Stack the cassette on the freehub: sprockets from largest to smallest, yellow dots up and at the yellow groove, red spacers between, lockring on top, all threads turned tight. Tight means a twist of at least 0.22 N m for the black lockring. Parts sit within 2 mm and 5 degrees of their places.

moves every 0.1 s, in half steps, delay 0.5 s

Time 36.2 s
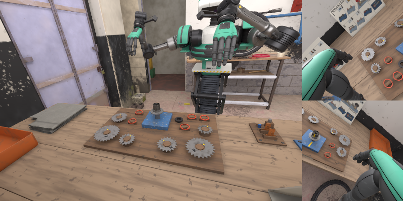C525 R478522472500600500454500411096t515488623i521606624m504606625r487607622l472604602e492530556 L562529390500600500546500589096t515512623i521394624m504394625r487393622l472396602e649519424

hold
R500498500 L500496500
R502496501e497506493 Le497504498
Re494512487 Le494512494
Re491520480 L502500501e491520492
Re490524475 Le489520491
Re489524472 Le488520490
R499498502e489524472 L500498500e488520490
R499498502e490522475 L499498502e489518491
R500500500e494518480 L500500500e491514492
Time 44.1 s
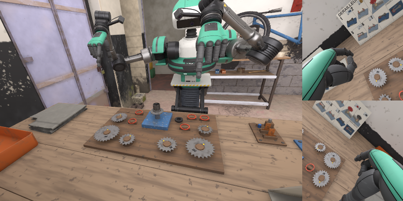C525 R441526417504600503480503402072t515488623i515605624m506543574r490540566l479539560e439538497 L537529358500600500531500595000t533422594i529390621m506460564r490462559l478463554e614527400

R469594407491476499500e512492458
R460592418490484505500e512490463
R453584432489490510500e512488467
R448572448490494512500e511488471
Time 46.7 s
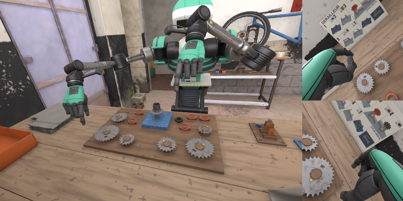C525 R422573374499600497521497402037t515508625i515577626m506543574r490540566l479539560e445535476 L521543365500600500549501587000t533422594i529390621m506460564r490462559l478463554e607535401

R501528503t500502500i500499500m500501500r500501500l501500500 L424568534501526503500
R501526503t500506499i500495499m500501500 L424568534501526503500
R501524503500502500500t500501500i499504501m500500501 L424570534499526502500
R499520502 L424570534498526503500
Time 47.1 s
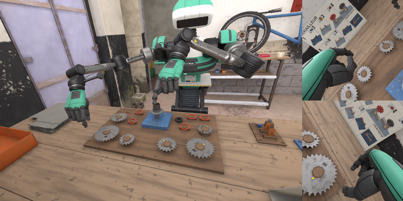C525 R422579375499600497521497402024t515518625i515573626m506543574r490540566l479539560e445538477 L505558372499600499564501577000t533422594i529390621m506460564r490462559l478463554e600541403

R501518503 L426568534498526503500e457500520
R499516502 L431566530499524502500e460478515
R500512500 L444554524499520502500e462470511
R502510501 L455546519501514503500e468478513
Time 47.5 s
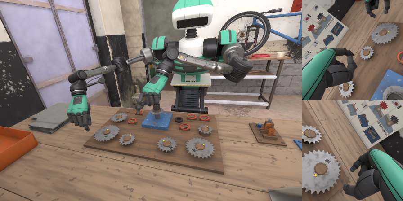C525 R421585375499600497521497402018t515523624i515569625m506544574r490541566l479539560e445540478 L489572379498600500577501564000t533422594i529390621m506460564r490462559l478463554e590546407

R502506501 L469532511501510503500e477484509
R502506501 L483522508499506502500e487492506
L493510503
hold
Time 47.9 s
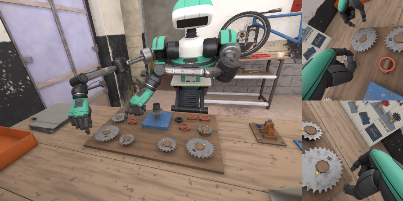C525 R421588376499600497520497402020t515522624i515571626m506544575r490541566l479539560e445541478 L475586385498600499587502550000t533422594i529390621m506460564r490462559l478463554e581544411

hold
hold
hold
R502508501 L501506498
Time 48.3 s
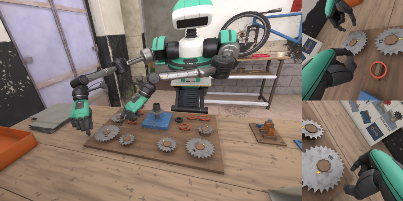C525 R421589376499600497520497402020t515522624i515571626m506544575r490541566l479539560e445541478 L471591387497600499589503545000t533422594i529390622m506460564r490462559l478463554e578542413

R503518502 L502516497e501498498
R503528502 L504526498e501494498
R502530501 L504528498e500498500
R502526501 L501522498
R502518501 L500516500
R504508500 L497508501
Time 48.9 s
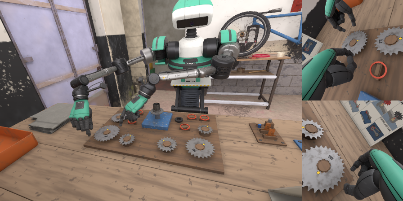C525 R422591376499600497520497402020t515522624i515571626m506544575r490541566l479539560e445542478 L471592387496600499589504545000t533422594i529390621m506460564r490462559l478463554e578542413

R506502502 L493502500
R508500503 L491500499
R508498503 L491498499
R508500503 L494500498
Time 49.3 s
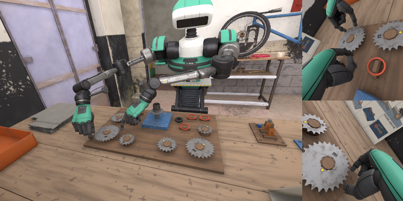C525 R422596376499600497520497402020t515522624i515571626m506544575r490541566l479539560e446544478 L471597386496600499589503546000t533422594i529390622m506460564r490462559l478463554e578542413

R509500501500498500500 L494498498
Li500498499
R504498500t501501500i500499499
Ri501498499
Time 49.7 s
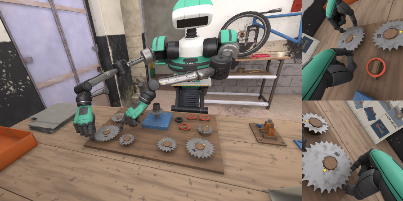C525 R423597376499600497520497402020t515522624i515572626m506544575r490541566l479539560e445544479 L470598386497600499589503545000t533422594i529391622m506460564r490462559l478463554e576542414

Rt502501500 Li501495498
Li501494498
R503492499 L499492502i501493497
R504484500 L502484501i501492497
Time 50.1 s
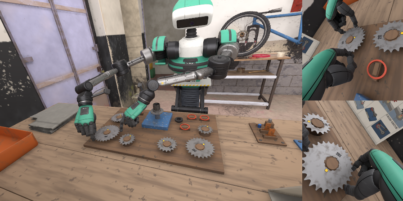C525 R424597376499600497521497402021t514522624i514572626m506544575r490541566l479539560e445544480 L469598386496600499589503546000t533422594i528395623m506460564r490462559l478463554e575542415

R512472503500502500500t502501500i501498500 L508472503500502500500i501491496
R523466508500504500500e486482522 L518464505500504500500i502491496
R539460518500506500500 L535458505500508500500i502491496
R553458524501508498500t503501500 L551456506500510500500i502489496
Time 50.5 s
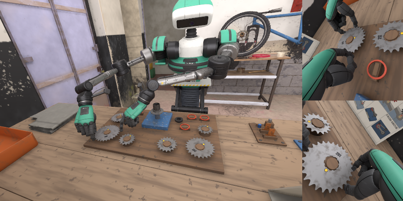C525 R424597377499600497521497402020t514522624i515572625m506544575r490541566l479539560e445544480 L469598386497600499589503546000t533422594i528395623m506460564r490462559l478463554e575542415

R567456529501512498500 L566454509500514500500
R577456532501514498500i501498500 L575454512500514500500i502489496e583482463
R585458535501514498500 L580454513502516501500e584480468
R586458536499516497500i501497500 L581458511502516501500
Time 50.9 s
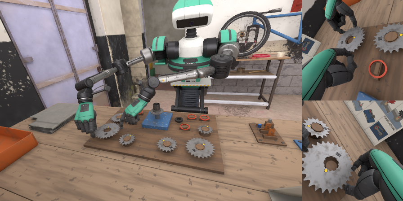C525 R426592377498600497519497402020t514522624i515572625m506544575r490541566l479539560e443541484 L471593386497600499590503544000t533422594i528394622m506460564r490462559l478463554e580540411

R588460537498516499500 L581458511500518500500i502491496
R588464540501516498500 L582462512501518498500
R590466538501516498500t503501500 L582464512501518498500
R590468538501516498500 L582468512501518498500
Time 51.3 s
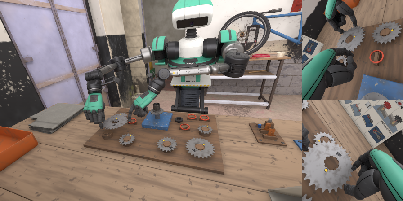C525 R438584383498600497510497401021t515522624i515572625m506544575r490541566l479539560e439538494 L485584388497600499593503536000t533422594i529391622m506460564r490462559l478463554e596537404

R591472539500516500500 L582470512500518500500e580490501
R591476539501516498500 L581474514500518500500e578490504
R585482535501514498500i500497500 L575480512501516498500
R575490531501512498500t503502500 L565490510501514498500
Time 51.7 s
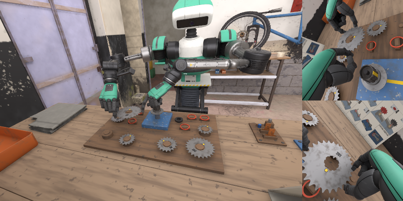C525 R455576391498600497498497400021t515522624i515572625m506544575r490541566l479539560e438535500 L502577390497600500597503525000t533422594i529390621m506460564r490462559l478463554e613536401

R560500524500510500500 L551500509501512498500
R549510520500508500500 L540508509500510500500
R532516513501506498500 L523512508
R519514507 L510514504502504501500
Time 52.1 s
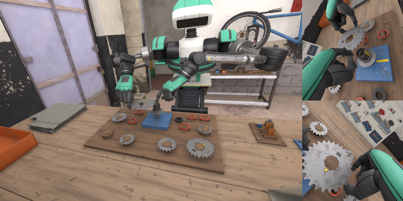C525 R472571399498600497486497401021t515522624i515571625m506544575r490541566l479539560e438534500 L519572392497600500599503513000t533422594i529390621m506460564r490462559l478463554e629535402

R509508501 L501508503
Li501493497
Ri501498499
hold
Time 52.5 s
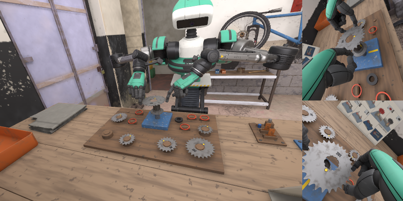C525 R483572403498600497479497402020t515522625i515571626m506543574r490541566l479539560e438535498 L529573394497600500600503506000t533422594i529389621m506460564r490462559l478463554e637536404

L498500503
R505496496501498506500i501498500e500494488 L499506502501498506500i502493497
R507496493502496508500t503503499 L500512500504496509500
R508500491502496508500 L500514500
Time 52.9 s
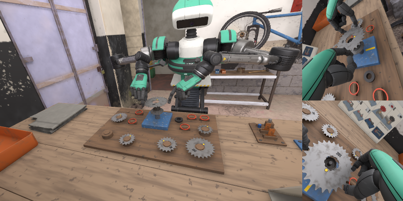C525 R483574404498600498478497402020t515522625i515571626m506543574r490541566l479539560e439536498 L530574394497600501600503505000t533422594i529389621m506460564r490462559l478463554e638537404

R508506495 L499512502i502493496
R504508500 L498508503
R505506503 L497504505
R503502502t503502500 L495502504
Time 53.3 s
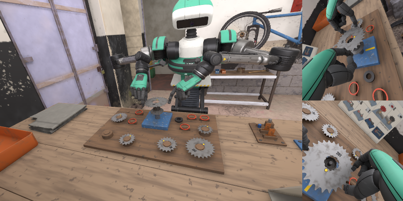C525 R483574404496600498479498402020t515522625i515571625m506544575r490541566l479539560e439535496 L530575394495600501600505506000t533422594i529389621m506460564r490462559l478463554e639538405

R503500499
R502500497 L496500500i502492497
R505500496 L497498498
R507500497 L498498496499502502500
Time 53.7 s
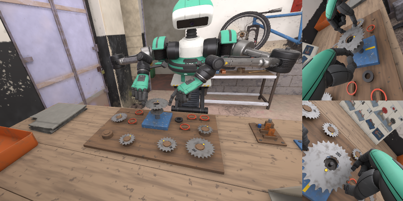C525 R484575403493600499480498402020t515523624i515571625m506544575r490541566l479539560e439536495 L530578394493600502600507507000t533422594i529391621m506460564r490462559l478463554e640539405

R509498501498502499500 L501498498499504502500
R507498500498498499500t503502501 L501498506500500500500i501491496
R506498499500494500500 L499498513502494501500
R503498499 L497498512
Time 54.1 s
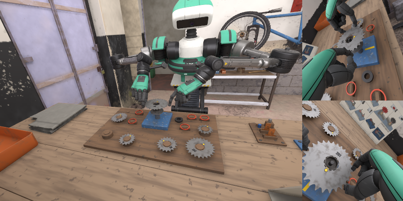C525 R483576403493600499480498402020t515522624i515571625m506544575r490541566l479539560e439536495 L530578394493600502600507507000t533422594i529390621m506460564r490462559l478463554e640540405

R503498499t503502500 L495498504
R504500500498502499500 L495500497500504500500
R504500500499506497500t503502499 L495500492500508500500
R507500500
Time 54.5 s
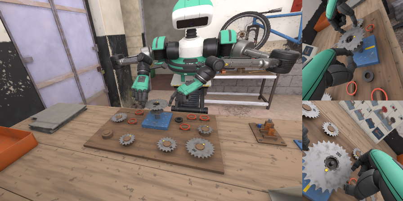C525 R484576403493600499481497402020t515522625i515572625m506544575r490541566l479539560e439536495 L530579394493600502600507506000t533422594i529390621m506460564r490462559l478463554e640540405

R506500499500498500500 L498498503499500502500i502492496
hold
R506498499 L498498506500498500500
hold
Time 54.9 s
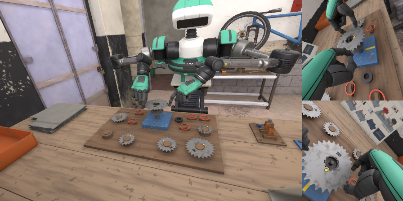C525 R484576403493600499481497402020t515522625i515572625m506544575r490541566l479539560e439536495 L530579394493600503599507507000t533422594i528390621m506460564r490462559l478463554e640540405

Ri501497499
hold
R504500500t504502500 L497500501
R504502500 L497504501e498494499
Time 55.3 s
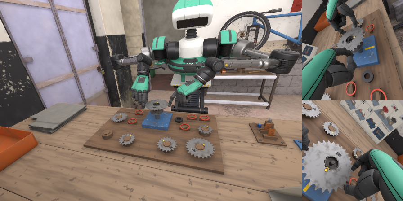C525 R484576403493600499480498402020t515522624i515571625m506544575r490541566l479539560e439536495 L530579394492600502600508506000t533422594i529391621m506460564r490462559l478463554e640540405

R506508499 L498508503
R506512499 L498508503
R507514500 L498512503
R506514502i500498500 L497514501
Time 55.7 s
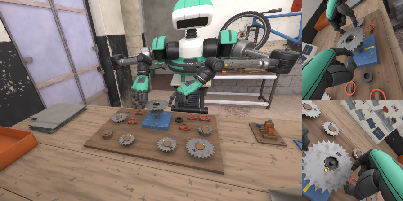C525 R484576403493600499480498402020t515522624i515571625m506544575r490541566l479539560e439536495 L530579394493600503600507507000t533422594i529391621m506460564r490462559l478463554e640540405

R504514500 L499516502
R504514500 L499514502
R503510499t503503499i501498500 L502510501
R500506500t503500499i501502500 L504504500
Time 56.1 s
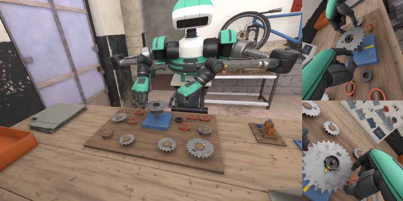C525 R484579403493600499480498402020t515522624i515571625m506544575r490541566l479539560e439537495 L530581394493600503600507507000t533422594i528391621m506460564r490462559l478463554e640540406

R486500503t503493500i501508501 L521498497i502493497
R473496504t503489500i501511500 L537494495i502493498
R467490507t500490500i500509500 L540490493i501499500
R472488506t497495500i499503499 L529488495i499507503
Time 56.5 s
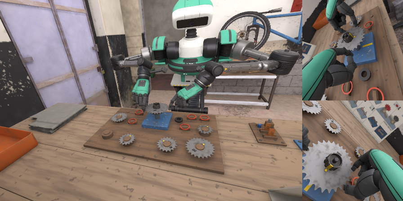C525 R484582403493600499480498402020t515522624i515571625m506544575r490541566l479539560e439538496 L530584394493600503600507507000t533422594i529390621m506460564r490462559l478463554e640541406

R481490504t497499500i499500500 L515490498i498506502
Li498505502
Li499503501
hold
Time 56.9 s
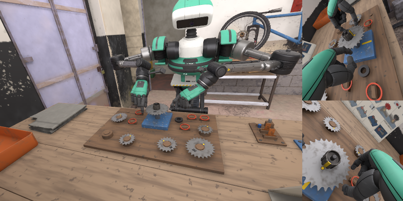C525 R480582403493600499481498402032t518515624i516580626m506544575r490541566l479539560e438537499 L535584393492600502599508507000t533422594i531381618m506460564r490462559l478463554e646541408

L501500498
R500494500 L505500492498498499500
R500490500 L513502480
R496486500 L525504461499494497500
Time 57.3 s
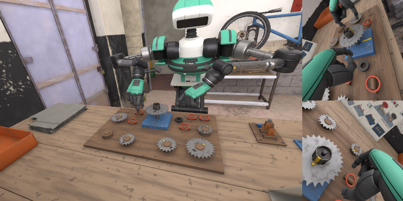C525 R477580404493600499481498402035t515512624i515581625m506544575r490541566l479539560e438536501 L538583392492600502599508507000t533422594i529389621m506460564r490462559l478463554e647541409

R491488499501498498500 L535506444499492497500
R480498494499498497500 L547506426499488497500
R472512492500496496500 L555508414500488496500e516492508
R468526491499496494500 L559510407500486496500e513492506
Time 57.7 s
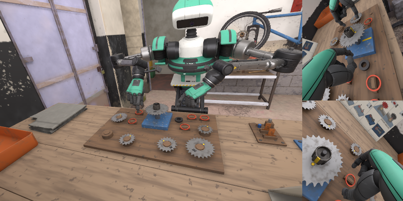C525 R477579404493600499481497402035t515512624i515581625m506544575r490541566l479539560e438536501 L539583391493600502599507507000t533422594i529390621m506460564r490462559l478463554e648540409

R465532492499496494500 L560510406499486494500e508494503
R467534493499496494500 L559514407499486494500e502500501
R471530493499496497500 L556512412499486494500e497500498
R478524493499498497500 L548512424498488496500e495500497
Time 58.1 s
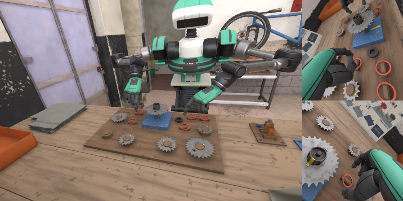C525 R474579403495600499482498402035t515512624i515581625m506544575r490541566l479539560e438535503 L548585377495600501599505514000t533422594i529390621m506460564r490462559l478463554e651540411

R486522496 L539512439498492496500
R489514498 L526510460498494499500
R496510500500498500500 L516510475498496499500
R497506501
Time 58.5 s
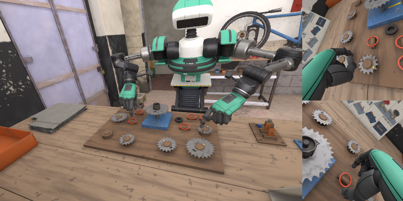C525 R467586401499600498485498401035t515512624i515581625m506544575r490541566l479539560e438535505 L560587358498600501597501524000t533422594i529390621m506460564r490462559l478463554e652539411

R500502500 L502502497
hold
hold
R501504498
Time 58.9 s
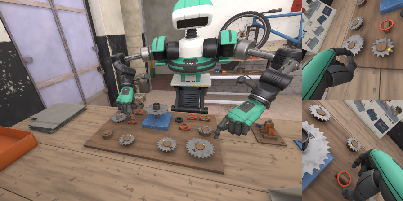C525 R465589401500600498486498401035t515512624i515581625m506544575r490541566l479539560e438536506 L566590348500600500596500529000t533422594i529390621m506460564r490462559l478463554e651540410

R502512497
R502520497498500499500
R501524498
R502524501
R500518500
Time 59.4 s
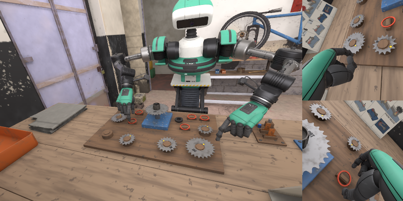C525 R465590400500600498486498401035t515512624i515581625m506544575r490541566l479539560e438536506 L566590348500600500596500529000t533422594i529390621m506460564r490462559l478463554e650540410

R500514500
R500510500
hold
hold
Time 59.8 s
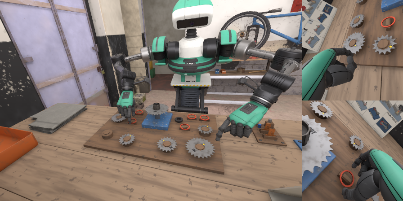C525 R465595400500600498486498401035t515512624i515581625m506544575r490541566l479539560e438538505 L566590348500600500596500529000t533422594i529390621m506460564r490462559l478463554e650540410

Rt500503500i500497500
Rt500509500i500492500
Rt500502500i500498500
Rt500506500i500494500m500500498r500500499l500500499
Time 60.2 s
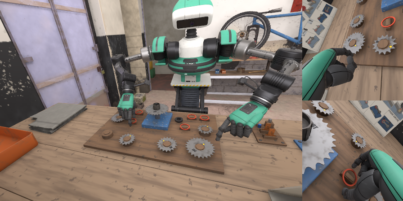C525 R465597400500600498486498401035t515512624i515581625m506544575r490541566l479539560e438538505 L566590348500600500596500529000t533422594i529390621m506460564r490462559l478463554e650540410

Rt500502500m500500499r500499500l499500500
Rt500503500i500494500m500500501
Rt499500500i500498500m500500501
Rt500505500i500495499m500500499r500500499l501500499
Rt501510499i501491498m500500497r500500497l501500497
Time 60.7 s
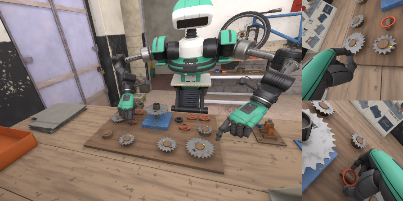C525 R465597400500600498486498401026t515518624i515575626m506544574r490541566l479539559e438538505 L566590348500600500596500529000t533422594i529390621m506460564r490462559l478463554e650540410

Rt501512498i501489498m500500497
Rm500500497r500500497l501500497
Rt501513498i501488498m500500497r500500497
Rt501512498m500500497l501501498
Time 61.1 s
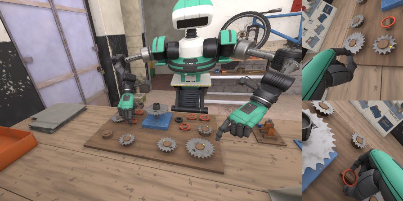C525 R465597400500600498486498401025t515518624i515573626m506543574r490540566l478539560e438538505 L566590348500600500596500529000t533422594i529390621m506460564r490462559l478463554e650540410

Rm500500497r500500497l500501498
hold
Rm500500497r500501497l500500498
R500492500
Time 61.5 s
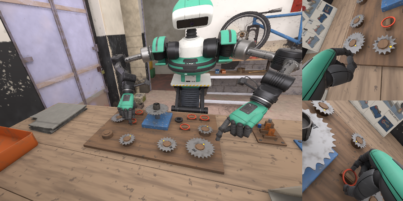C525 R465597400500600498486498401023t515520624i515572625m506543570r490540562l479539556e438538505 L566590348500600500596500529000t533422594i529390621m506460564r490462559l478463554e650540410

R500484500m500500497r500501498l500501498
R502470501
R506460502
R516448501500498500500t500512498m500501499r500501499l500501499
R528440501500496500500
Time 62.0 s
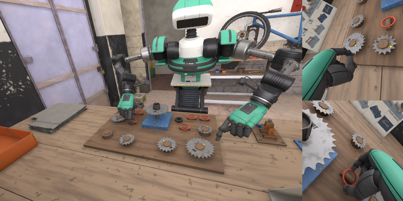C525 R465597400500600498486498401023t515520624i515572625m506544566r490540559l479540553e438538505 L566590348500600500596500529000t533422594i529390621m506460564r490462559l478463554e650540410

R546434498500494500500e499484483
R565434499500490500500r499502499
R579440498500488500500
R585452500503486499500
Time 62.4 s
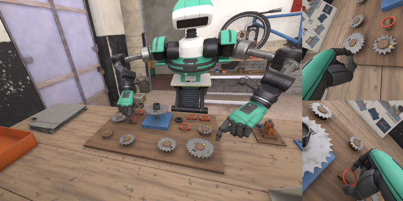C525 R466590400500600498486498401023t515520624i515572625m506544564r490541557l478541552e438537505 L566590348500600500596500529000t533422594i529390621m506460564r490462559l478463554e650540410

R581466499503488499500
R574480500501488498500
R562492499500490500500
R550502499500492500500
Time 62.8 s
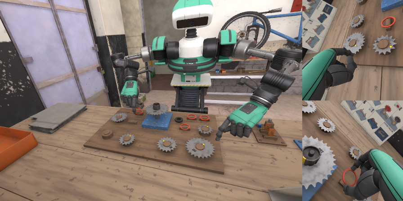C525 R476577400500600497492497400023t515520624i515572626m506545563r490543556l478542551e438535500 L566590348500600500596500529000t533422594i529390621m506460564r490462559l478463554e650540410

R533508500
R516512501
R504508500499498497500
hold
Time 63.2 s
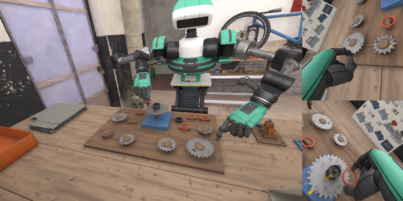C525 R493571400500600498501498400023t515520624i515572626m506545563r490543556l478542551e440536491 L566590348500600500596500529000t533422594i529390621m506460564r490462559l478463554e650540410

R500500500500500500500
hold
hold
R498504499
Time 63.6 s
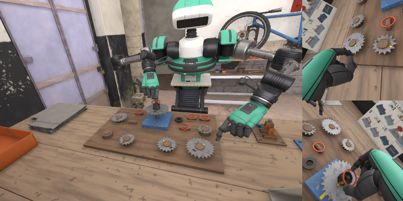C525 R498573399500600498503498400023t515520624i515572626m506545563r490543556l478542551e441537489 L566590348500600500596500529000t533422594i529390621m506460564r490462559l478463554e650540410

R498508496498500499500
R499510497
R500506500
R501504503
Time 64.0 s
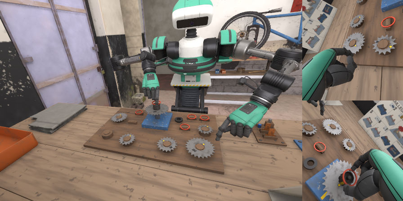C525 R498573399501600498503498400023t515520624i515572626m506545563r490543556l478542551e441537489 L566590348500600500596500529000t533422594i529390621m506460564r490462559l478463554e650540410

hold
R499502502
R497502501
R498502499
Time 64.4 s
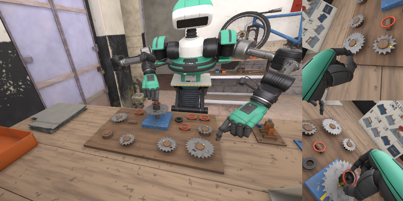C525 R498575399501600498503498400023t515520624i515572626m506545563r490543556l478542551e441538489 L566590348500600500596500529000t533422594i529390621m506460564r490462559l478463554e650540410

R500500496
R502500497
R504500498
R503500502
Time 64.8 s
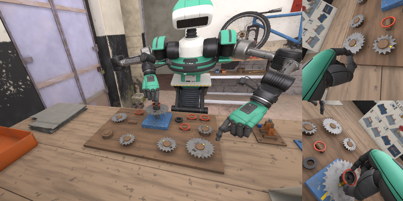C525 R498575399501600498503498400023t515520624i515572626m506545563r490543556l478542551e440538489 L566590348500600500596500529000t533422594i529390621m506460564r490462559l478463554e650540410

R502500504
R498500503
R496500500
R498502499
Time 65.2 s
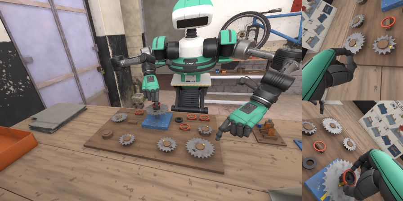C525 R498575399501600498503498400024t514519625i515571625m506545563r490543556l478542551e441538489 L566590348500600500596500529000t533422594i529390621m506460564r490462559l478463554e650540410

hold
hold
hold
R500502500
